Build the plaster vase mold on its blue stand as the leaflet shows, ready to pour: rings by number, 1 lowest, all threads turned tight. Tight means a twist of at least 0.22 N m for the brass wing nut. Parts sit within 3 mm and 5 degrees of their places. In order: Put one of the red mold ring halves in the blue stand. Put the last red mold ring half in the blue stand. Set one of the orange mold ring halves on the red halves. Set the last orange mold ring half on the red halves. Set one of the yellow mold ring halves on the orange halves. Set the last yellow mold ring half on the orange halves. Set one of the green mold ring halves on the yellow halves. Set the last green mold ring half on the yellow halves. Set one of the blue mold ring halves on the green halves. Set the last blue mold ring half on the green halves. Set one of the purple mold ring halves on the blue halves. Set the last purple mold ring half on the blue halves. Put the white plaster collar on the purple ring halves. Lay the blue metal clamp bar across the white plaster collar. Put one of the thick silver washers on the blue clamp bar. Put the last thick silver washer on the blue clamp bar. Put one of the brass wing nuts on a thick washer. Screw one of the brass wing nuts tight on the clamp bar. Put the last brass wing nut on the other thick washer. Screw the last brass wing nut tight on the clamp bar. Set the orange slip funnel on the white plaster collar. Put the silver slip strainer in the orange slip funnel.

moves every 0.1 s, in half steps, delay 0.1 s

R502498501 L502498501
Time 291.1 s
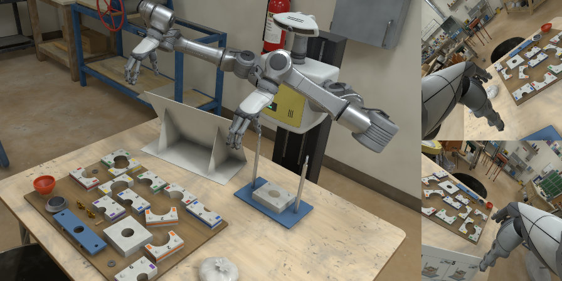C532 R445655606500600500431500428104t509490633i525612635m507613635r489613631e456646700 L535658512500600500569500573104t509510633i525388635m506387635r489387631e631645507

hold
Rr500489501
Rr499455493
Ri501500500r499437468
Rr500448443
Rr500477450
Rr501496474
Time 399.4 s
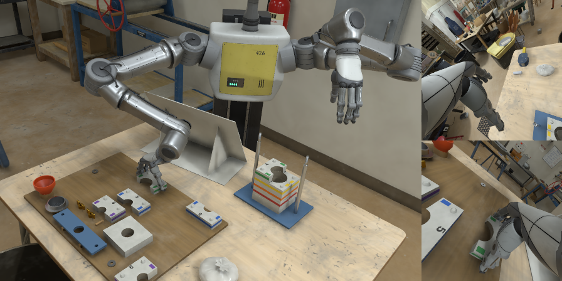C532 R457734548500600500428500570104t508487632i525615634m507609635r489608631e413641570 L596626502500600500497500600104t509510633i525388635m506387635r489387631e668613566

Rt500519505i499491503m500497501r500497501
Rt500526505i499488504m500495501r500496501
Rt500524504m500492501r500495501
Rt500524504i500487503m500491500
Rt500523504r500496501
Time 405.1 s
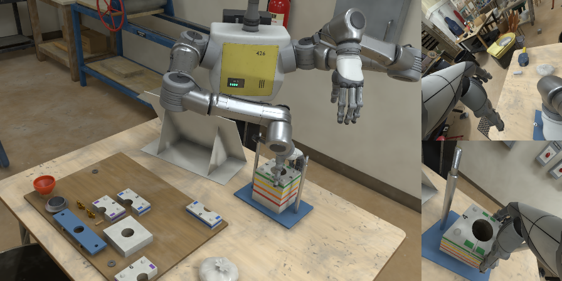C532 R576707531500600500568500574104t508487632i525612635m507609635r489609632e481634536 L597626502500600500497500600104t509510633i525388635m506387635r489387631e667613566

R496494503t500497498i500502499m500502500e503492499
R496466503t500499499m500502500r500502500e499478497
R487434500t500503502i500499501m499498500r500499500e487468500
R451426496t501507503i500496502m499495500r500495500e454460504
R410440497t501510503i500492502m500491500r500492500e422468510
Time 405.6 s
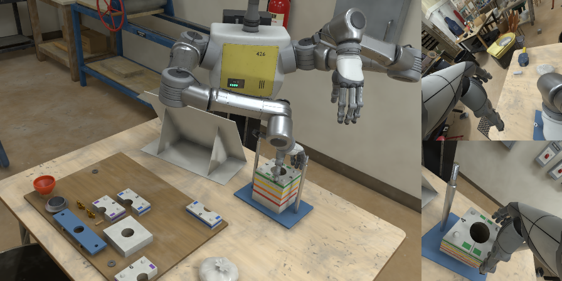C532 R574698531500600499568500574104t508487632i525615634m507611635r489611632e476627536 L597626502500600500497500600104t509510633i525388635m506387635r489387631e667613566

R384456492t502511501i500490501m500490500r500490500e404478516
R374472491502498501500t501509500i500490500m500489500r500490500e400484523
R374488491t501509500i500491500m500489500r500489500e405492528
R374500491t501509500i500490500m500489500r500489500e407500533
R374510491t502510500i500490500m500490500r500489500e409504538
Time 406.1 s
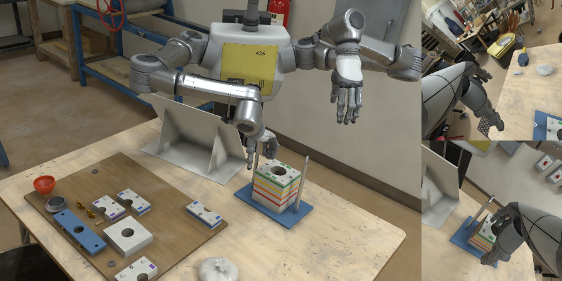C532 R544690528501600499567500574078t511503634i525599635m506594635r489595632e449622543 L596626502500600500497500600104t509510633i525388635m506387635r489387631e668613567

R373518493t502511500i500489500m500490500r500490500e414510541
R374524491t502511500i500490500m500495500r500495500e423516541
R375530492t502511500i500490500m500495500r500495500e428514543
R375534492t501503500i500495500m500497500r500496500e435512544
R378538491t500503500i500496500m500497500e442514543
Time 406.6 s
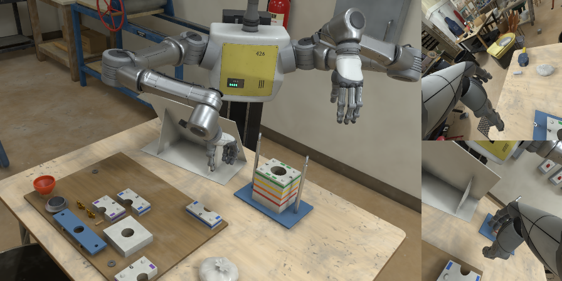C532 R512696526501600500567500574047t513519634i525582635m506582635r489583632e428625556 L596626502500600500497500600104t509510633i525388635m506387635r489387631e667613566

R380540492t500501500m500499500e451516539
R380540492t500509499i500495499m500497499
R380540492499498502500t500501500i500499500m500499500
R380540492i500501500m500501500
R378540491e473512529
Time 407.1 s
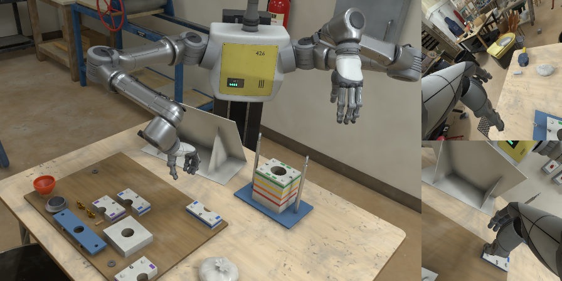C532 R480706523501600500566500575039t514523634i525578635m506579635r489581632e414629568 L596626502500600500497500600104t509510633i525388635m506387635r489387631e668613566

R380540492t500499500m500501500e478512523
R384544492e483518516
R393550493
R424560497
R457556497
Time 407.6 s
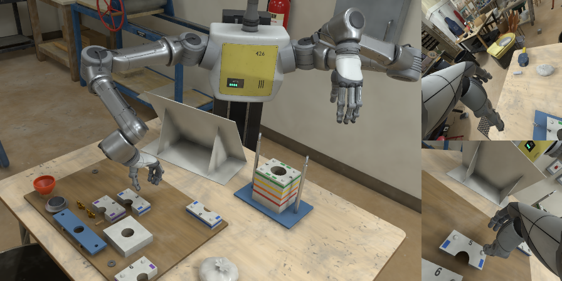C532 R451718521501600500566499575043t514521634i525580635m506581635r489581632e410633573 L596626502500600500497500600104t509510633i525388635m506387635r489387631e667613566

R484536501
R496512503
hold
hold
hold
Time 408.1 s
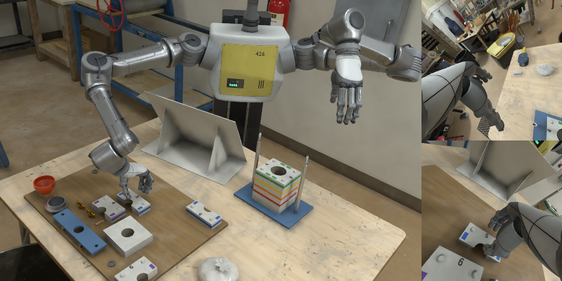C532 R447725521500600500566500575043t514521634i525580635m506581635r489581632e410636573 L596626502500600500497500600104t509510633i525388635m506387635r489387631e667613566

hold
R502498501
R504498502
hold
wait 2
R502516501
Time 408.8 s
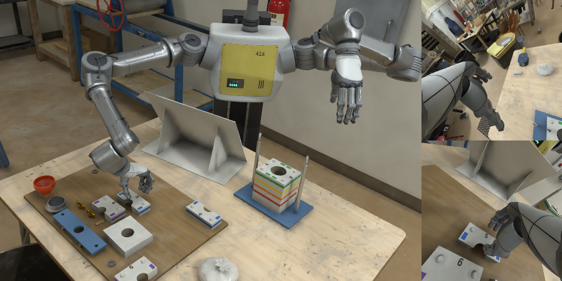C532 R448725521500600500566500575043t514521634i525580635m506581635r489581632e410636573 L596626502500600500497500600104t509510633i525388635m506387635r489387631e667613566

R499534502
R499540502
R502532501500500500500
R501518503
hold
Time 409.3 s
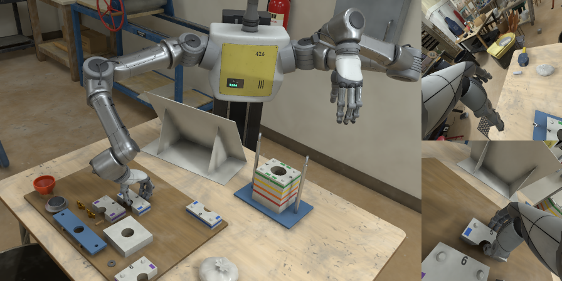C532 R447733521500600500566500575043t514521634i525580635m506581635r489581632e411641571 L596626502500600500497500600104t509510633i525388635m506387635r489387631e667613566

hold
Rt500501500i500499500m500498500r500497500
R502498501t501504500i500496500m500495500r500494500
Rr500494500
Rt501504500i500496500m500495500r500494500
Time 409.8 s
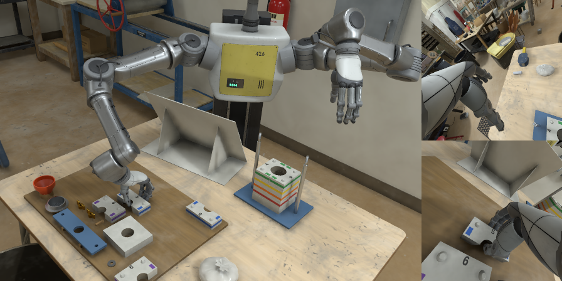C532 R447733521500600500566500575038t514523634i525578635m506577635r489576632e411641571 L596626502500600500497500600104t509510633i525388635m506387635r489387631e667613566

Rt500503500i500496500m500495500r500494500
Rt500503500i500496500m500495500r500499499
Rt500503500i500496500m500495500
Rt500499500i500496500m500499500
Rt500503500i500499500m500499500
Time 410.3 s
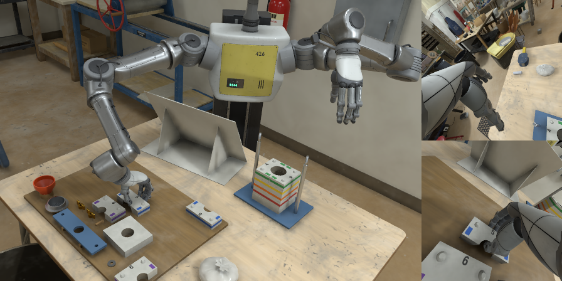C532 R447733521500600500566500575030t515526634i525572635m506572636r489573631e411641571 L596626502500600500497500600104t509510633i525388635m506387635r489387631e667613566

Rt501512498i499495499m500497499r500499500
Rt502520495i499492498m500494498
Rt502521494i499490497m500493497r500498500
Rt502520494i499488496m500491497
Rt501519495m500490497r500497499
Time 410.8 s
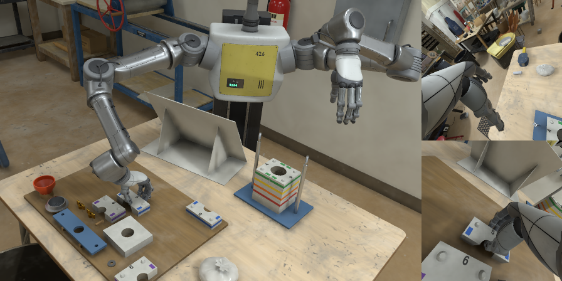C532 R447733521500600500566500575026t515530634i525571635m507572636r489573631e411641571 L596626502500600500497500600104t509510633i525388635m506387635r489387631e667613566

Rt501519495
Rt501520494i499489497m499491497
Rt501521494r500499500
R504492502t501521494
R508462502t501521494m500492497e503476495
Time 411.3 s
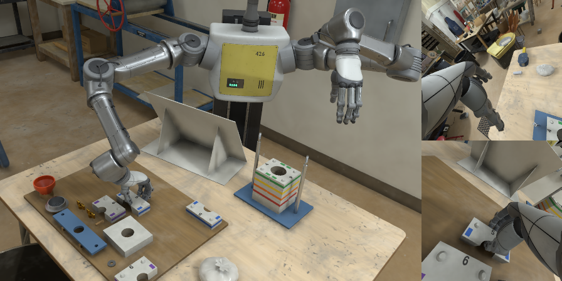C532 R447733521500600500566500575025t515529634i525570635m506571636r489572631e411641571 L596626502500600500497500600104t509510633i525388635m506387635r489387631e667613566

R520432501t501520494r500498500
R554420499t501520494
R592430502t501521494
R618442499t501521494r500497499e528484465
R624454499t501521494e538490458
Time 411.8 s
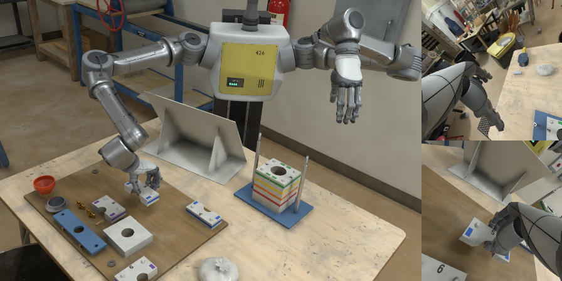C532 R461718520500600500566500575025t515529634i525570635m507571636r489572631e413633569 L596626502500600500497500600104t509510633i525388635m506387635r489387631e668613566

R626458500501502498500t501521494e543488456
R626458500t501521494
R624456499501502498500t501521494
R624458499500502500500t501521494e561496447
R624458499t501521494e567492448
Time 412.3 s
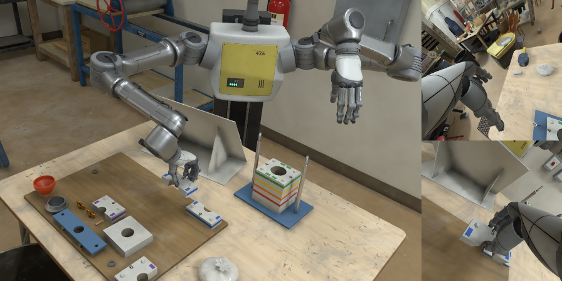C532 R494707519500600500567500574025t515529634i525570635m507571636r489571631e426630557 L596626502500600500497500600104t509510633i525388635m506387635r489387631e668612566

R626458500499502497500t501521494e570488451
R624458499t501521494e577494450
R624456499499502497500t501521494e582486453
R624460504500504500500t501521494
R625460508t501521494
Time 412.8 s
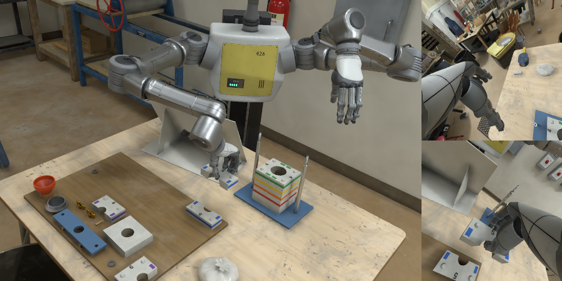C532 R527697519500600500569500573025t515529634i525570635m507571636r489571631e446626545 L596626502500600500497500600104t509510633i525388635m506387635r489387631e667613566

R624464515t501521494e589492467
R623468525t501521494e588488473
R619476543499502497500t501521494e586486477
R611484560t501521494e579490482
R601496577t501521494e568496488
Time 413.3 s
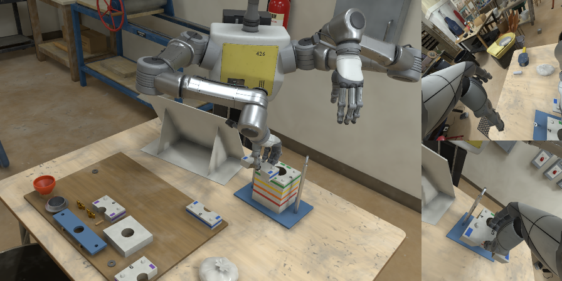C532 R559689525499600501570500572025t515529634i525570635m507571636r489571631e468622538 L597626502500600500497500600104t509510633i525388635m506387635r489387631e667613566

R588508586t501521494e562498492
R563522572t501521494
R539532548t500521494
R517524524t500521494
Rt500521494
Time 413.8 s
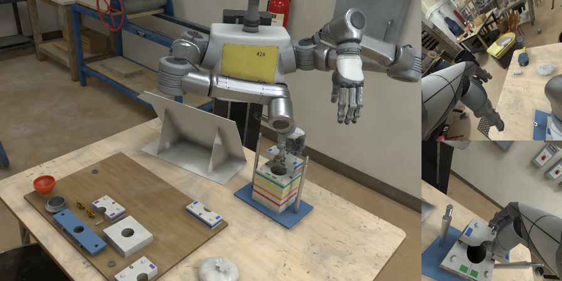C532 R578694542499600501570500572025t515529634i525570635m507571636r489571631e480623536 L597626502500600500497500600104t509510633i525388635m506387635r489387631e667613566

Rt500521494
R496498503t500521494
Rt500521494
Rt500521494
R496498503t500521494
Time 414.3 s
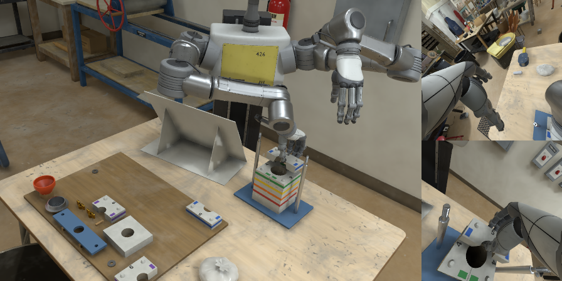C532 R578695542500600501570499572025t515529634i525570635m507571636r489571631e479623536 L597626502500600500497500600104t509510633i525388635m506387635r489387631e667613566

R495498502t500521494
Rt500521494
R496498503t500521494
Rt500521494
Rt500521494
R496502503t500521494
R496510503499498497500t500521494
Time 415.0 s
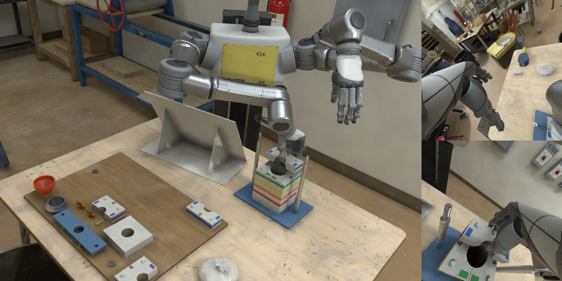C532 R577695542500600501570499572025t515529634i525570635m507571636r489571631e479624536 L597626502500600500497500600104t509510633i525388635m506387635r489387631e667613566

R496516503t500521494
R498516504501498498500t500521494
R499514502t500521494
R499514502t500521494
R497512501t500521494
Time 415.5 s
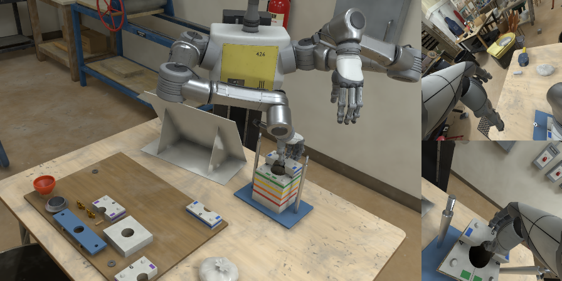C532 R577699542502600501569498573025t515529634i525570635m507571636r489571631e479628536 L596626502500600500497500600104t509510633i525388635m506387635r489387631e667613566

Rt500521494
Rt500521494
Rt500521494i499490497
Rt500521494
Rt500511498i499495499m500496499r500499500
Rt500499500i499500500m500499500r500499500
R499498502i500501500m500501500r500501500
hold
Rt500500499i500501500m500501500r500502500
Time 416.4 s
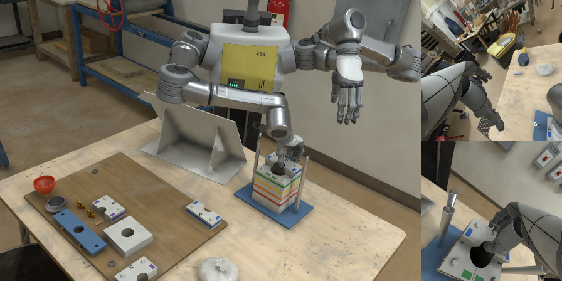C532 R577701542502600501569498573029t515527634i525572635m507572636r489572631e479628536 L596626502500600500497500600104t509510633i525388635m506387635r489387631e667613566

Ri500501500m500501500
Rt499496500i500505500m500506500r500505500
Rt499492500i500508500m500509499r500507500
hold
R496496503t500497500m500503500r500504500
Rt500501500
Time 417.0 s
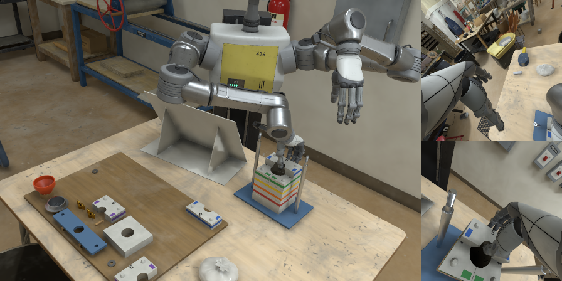C532 R578700542502600501569498573045t514519634i525580635m507581635r489580631e479628536 L597626502500600500497500600104t509510633i525388635m506387635r489387631e667613566

Ri500501500
hold
hold
R495464502499500502500e502474501
R487432498498504504500t500498500i500502500m500502500r500502500
R459432483496514503500t499494500i500506500m500506500r500506500
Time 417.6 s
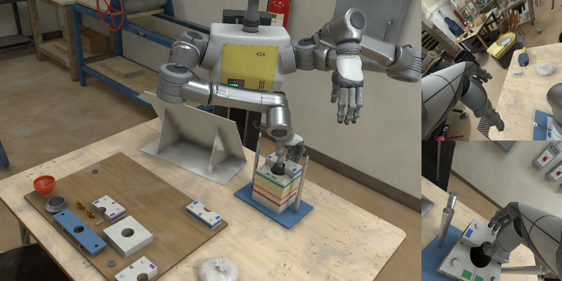C532 R577695542501600500569499572044t514521634i525581635m507581635r489581631e478622536 L596626502500600500497500600104t509510633i525388635m506387635r489387631e667613566

R429456468499526502500t499491500i500509500m500509500r500509500
R412476458500538500500t498489500i500510500m500510500r500510500e406470522
R410490457501544498500t498489500i500510500m500511500r500510500e403476527
R415496460500546500500t498489500i500510500m500511500r500511500e410478530
R418500463502548501500t498489500i500511500m500511500r500511500e417478534
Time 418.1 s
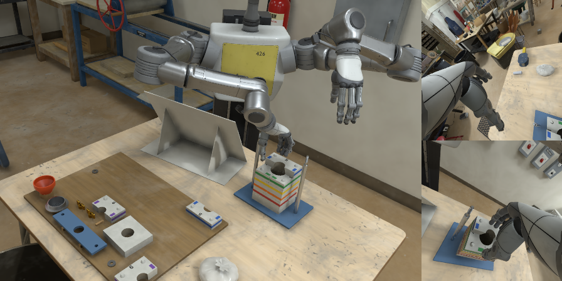C532 R558687532500600500587500549072t511507634i525595635m507595636r489595631e454614543 L596626502500600500497500600104t509510633i525388635m506387635r489387631e668613566

R420502464500548500500t498489500i500511500m500511500r500511500e425476537
R422506463500550500500t498490500i500511500m500511500r500509500e431478538
R424512464499550502500t499490499i500509499m500510499r500510499e440478538
R424516464499552502500t499491497i500509497m500510497r500511497e447478537
R428524466498552499500t499490495i500512494m500510495r500511495e452484535
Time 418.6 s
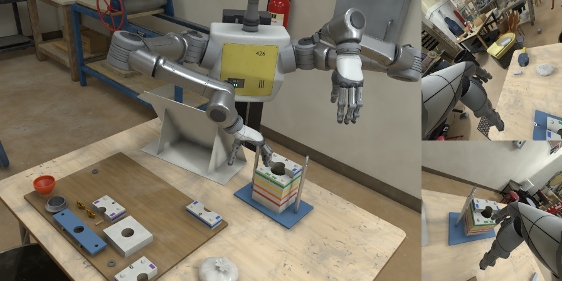C532 R538689522500600500600500505104t509490633i525612635m507612635r489613631e437607553 L596626502500600500497500600104t509510633i525388635m506387635r489387631e667613566

R430532466498550499500t499488494i500513494m500511494r500509495
R434542471499548502500i500512493m500508495r500508495
R438552473500550500500i500509494
R443564475498548499500t500499499i500507495
R445572476498546499500i501507495
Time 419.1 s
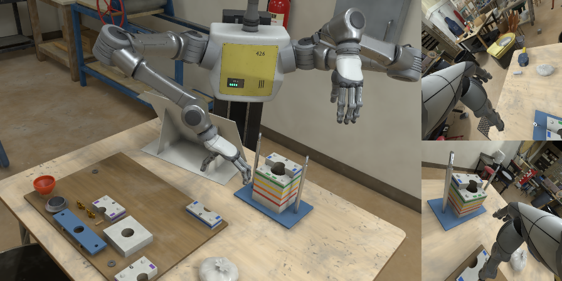C532 R520700514500600501592500460104t507477627i524622631m507625628r489626624e424614560 L596626502500600500497500600104t509510633i525388635m506387635r489387631e667613566

R449580476497542501500i501506496
R453584478497538501500i501505496
R466582484497526501500i500504496
R479572492498512499500
R493544497
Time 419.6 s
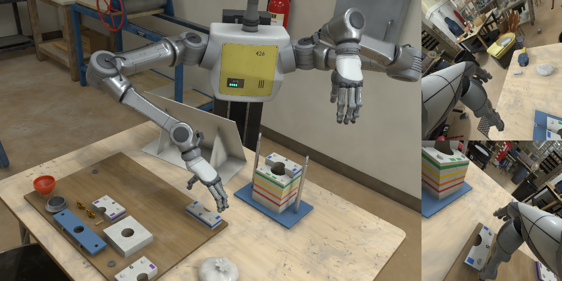C532 R508721508500600500575500434104t507478626i525627628m507625628r489626623e418637564 L596626502500600500497500600104t509510633i525388635m506387635r489387631e667613566

R498518499i500498500
R502500501499500502500
hold
hold
hold
